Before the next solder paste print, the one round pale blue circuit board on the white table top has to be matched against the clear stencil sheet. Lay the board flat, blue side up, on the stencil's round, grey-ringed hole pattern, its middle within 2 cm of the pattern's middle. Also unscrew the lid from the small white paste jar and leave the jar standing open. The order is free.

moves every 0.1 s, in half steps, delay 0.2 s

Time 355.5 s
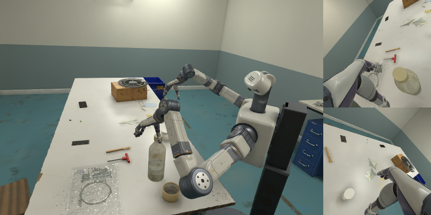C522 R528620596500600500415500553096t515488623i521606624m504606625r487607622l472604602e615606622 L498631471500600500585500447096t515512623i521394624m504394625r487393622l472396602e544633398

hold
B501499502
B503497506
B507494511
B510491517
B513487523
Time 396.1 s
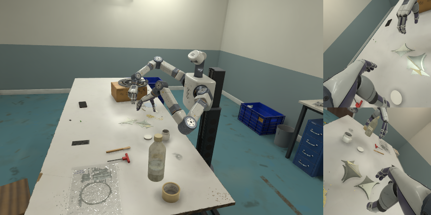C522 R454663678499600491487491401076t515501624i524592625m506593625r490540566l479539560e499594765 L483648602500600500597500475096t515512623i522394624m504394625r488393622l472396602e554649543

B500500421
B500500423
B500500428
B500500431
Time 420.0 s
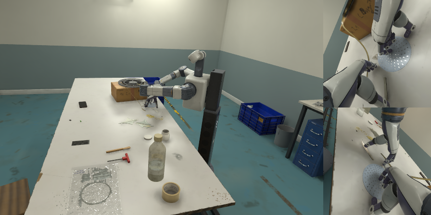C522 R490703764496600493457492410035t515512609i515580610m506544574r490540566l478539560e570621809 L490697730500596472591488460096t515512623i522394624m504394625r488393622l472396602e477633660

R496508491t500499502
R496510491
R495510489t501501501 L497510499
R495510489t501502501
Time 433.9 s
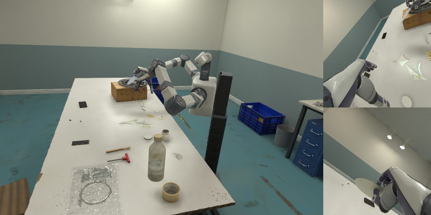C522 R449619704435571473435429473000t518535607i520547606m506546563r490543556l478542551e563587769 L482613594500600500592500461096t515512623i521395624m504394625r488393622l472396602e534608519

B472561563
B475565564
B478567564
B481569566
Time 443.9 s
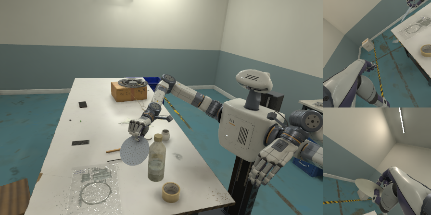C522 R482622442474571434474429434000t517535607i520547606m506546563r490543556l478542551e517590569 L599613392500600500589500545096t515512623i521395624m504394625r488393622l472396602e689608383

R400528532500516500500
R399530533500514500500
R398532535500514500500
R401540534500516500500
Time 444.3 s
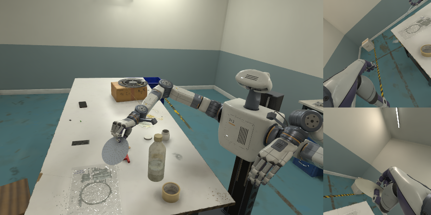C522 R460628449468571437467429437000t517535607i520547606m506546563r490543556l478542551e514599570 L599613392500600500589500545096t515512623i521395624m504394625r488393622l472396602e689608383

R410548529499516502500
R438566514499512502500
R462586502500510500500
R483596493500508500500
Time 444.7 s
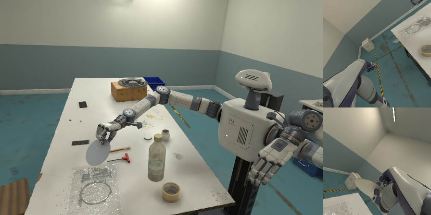C522 R440638455461571441461429441000t517535607i520547606m506546563r490543556l478542551e512609567 L599613392500600500589500545096t515512623i521395624m504394625r488393622l472396602e689608383

R494600488499508502500
R499600487499506502500
R499600487500506500500e508586479
R498596486500506500500
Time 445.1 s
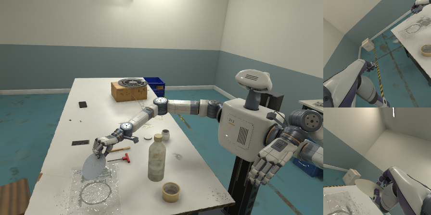C522 R437658454458571443458429443000t517535607i520547606m506546563r490543556l478542551e510627564 L599613392500600500589500545096t515512623i521395624m504394625r488393622l472396602e689608383

R499590487500506500500
R500570493
R501546498
R500534500
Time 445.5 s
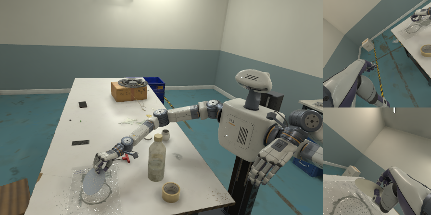C522 R436678451456571445455430445000t517535607i520547606m506546563r490543556l478542551e513645559 L599613392500600500589500545096t515512623i521395624m504394625r488393622l472396602e689608383

R500530500
R500520500
hold
hold
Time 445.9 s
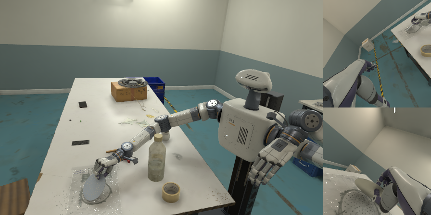C522 R436685451456571445455430445000t517535607i520547606m506546563r490543556l478542551e516654556 L599613392500600500589500545096t515512623i521395624m504394625r488393622l472396602e689608383

hold
hold
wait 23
R503506502504500498500t500518488i503488490
R505512506505500496500t499514491i502491493
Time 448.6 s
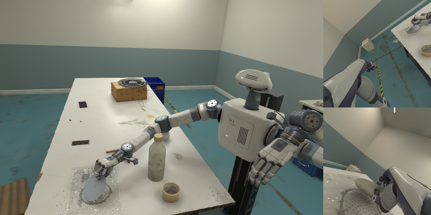C522 R436685451456571445456429445000t517535607i520547606m506546563r490543556l478542551e516655556 L599613392500600500589500545096t515512623i521395624m504394625r488393622l472396602e689608383

R507516507506500495500t498512492i501492494
R508520506507500493500t499510493i502494495
R507520507507500493500t500509495i501494497
R504520508509500494500t501508495i501495497
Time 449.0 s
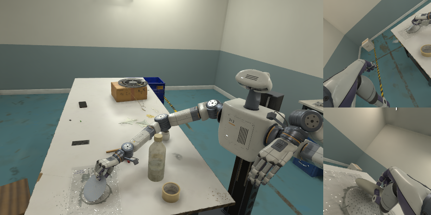C522 R437687452457573447454432443000t516535607i520548606m506546563r490543556l478542551e515652557 L599613392500600500589500545096t515512623i521395624m504394625r488393622l472396602e689608383

R504520505509500494500t501507496i501495498
R504520505509500491500i501496498
R504522505509500491500
R502522504509500494500
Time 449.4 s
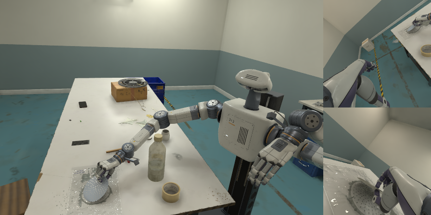C522 R438692454461578452451437439000t516534607i520549606m506546563r490543556l478542551e513647557 L599613392500600500589500545096t515512623i521395624m504394625r488393622l472396602e689608383

R503522502509500494500i500497500
R503522502507500493500
R503522500507500493500i499498500
R503522500507500493500
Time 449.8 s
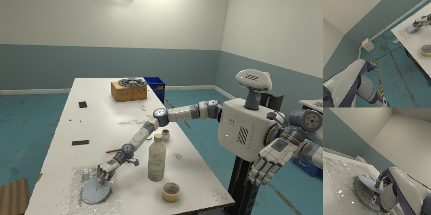C522 R439696455464583456448444436000t516533608i521549605m506546563r490543556l478542551e512643556 L599613392500600500589500545096t515512623i521395624m504394625r488393622l472396602e689608383

R500512500505500496500
Rt501509494
hold
hold
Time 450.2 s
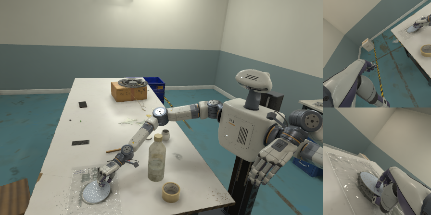C522 R440700455468586460446448433000t515533609i520550605m506546563r490543556l478542551e511640553 L599613392500600500589500545096t515512623i521395624m504394625r488393622l472396602e689608383

hold
hold
R500502500
hold
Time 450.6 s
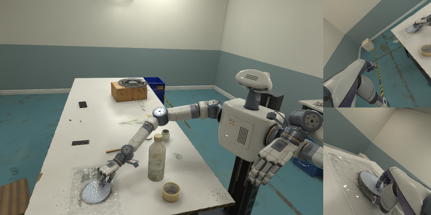C522 R440700455468586460446449433000t516533609i520550605m506546563r490543556l478542551e511640553 L599613392500600500589500545096t515512623i521395624m504394625r488393622l472396602e689608383

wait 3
R500502500t501507495i500498501
Rt500502499i500499501
R503502500501500498500t500499500i500501500
R504502501504500498500t500496500i500503500
R505500504504500498500t500495499i499505500
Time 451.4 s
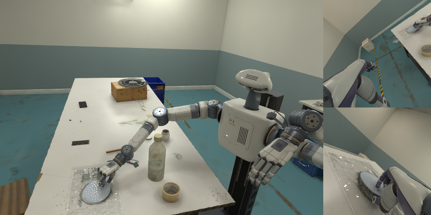C522 R440700455468586460446449433000t515533609i520550605m506546563r490543556l478542551e511640553 L599613392500600500589500545096t515512623i521395624m504394625r488393622l472396602e689608383

R505500506504500498500t500484498i497521502m500498504r500498504l500498504
R505500506504500495500t499477503i495528508m500497505r500499504l500499503
R507502507t500467513i496533518m500500506r500498507l501498506
R506506509504500498500t500458512i498534517m500500506r500500504l500500503
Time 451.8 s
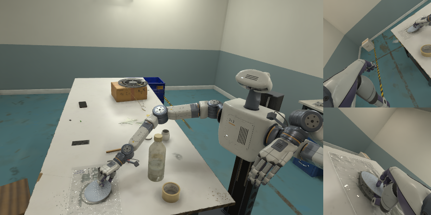C522 R441700456469587462445451432008t515529607i519558605m506545564r490542557l478542551e511636553 L599613392500600500589500545096t515512623i521395624m504394625r488393622l472396602e689608383

R506508512504500498500t501462505m500500506r500500504l500500503
R509522511t501461497r500500502l500500502
R509532514502498497500i501504499r500500502
R511532515t501465491m500500501
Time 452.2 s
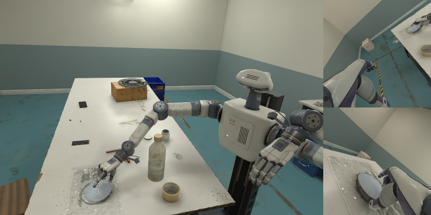C522 R442695457470588464444453432045t517512625i515602625m506544572r490541563l478540557e510630553 L600613392499600500589501545096t515512623i521395624m504394625r488393622l472396602e689608383

R512528514t501465490r500499501l501500501
R512514514496498505500t501465490r500499501
R512492511491498509500t499467489l500499501
R504468508486498512500t497476490l500499501e506528546
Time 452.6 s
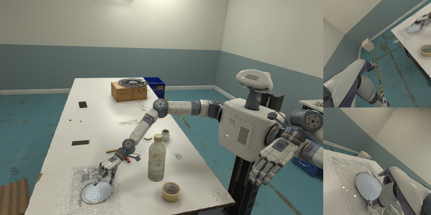C522 R443694459472589464444454431057t519503625i515605624m506543574r490541565l478540558e509627555 L600613392500600500589500545096t515512623i521395624m504394625r488393622l472396602e689608383

R497442500482498514500t499489494e509522546
R495414496479496515500t498509505e508514540
R497400493480494518500t499516508e507508535
R496398492480494518500t498515507
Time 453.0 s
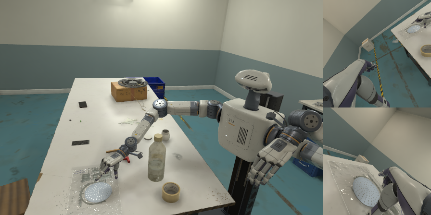C522 R444688460466584457448445434090t517470614i515606624m506543574r490540566l479539560e510630564 L599613392500600500589500545096t515512623i521395624m504394625r488393622l472396602e689608383

R493408493482494514500t499509504
R494442495487496508500
R498480499
hold
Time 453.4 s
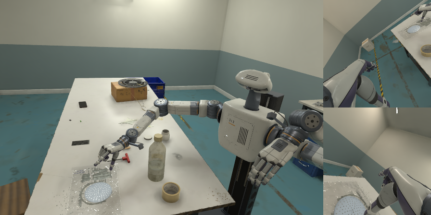C522 R443666458459573445457431441073t515486622i515606624m506543574r490540566l479539560e512631569 L599613392500600500589500545096t515512623i521395624m504394625r488393622l472396602e689608383

hold
hold
hold
hold
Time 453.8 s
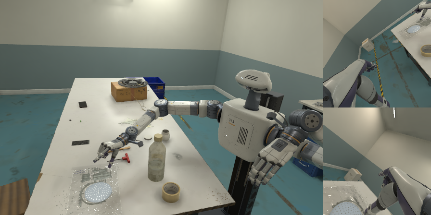C522 R442664458459571443459429443072t515488623i515606624m506543574r490540566l479539560e512632570 L599613392500600500589500545096t515512623i521395624m504394625r488393622l472396602e689608383

hold
hold
hold
hold
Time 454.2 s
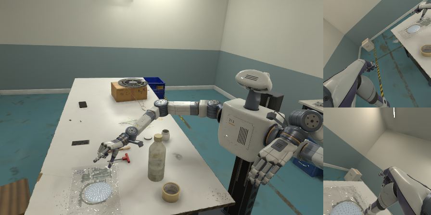C522 R443664458459571443459429443072t515488623i515606624m506543574r490540566l479539560e512633570 L599613392500600500589500545096t515512623i521395624m504394625r488393622l472396602e689608383

hold
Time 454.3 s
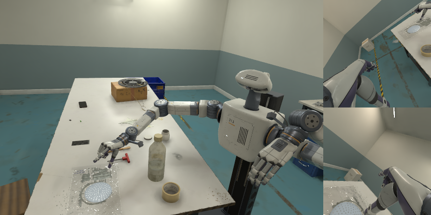C522 R442664458459571443459429443072t515488623i515606624m506543574r490540566l479539560e512633570 L599613392500600500589500545096t515512623i521395624m504394625r488393622l472396602e689608383

hold
hold
hold
hold
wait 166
done
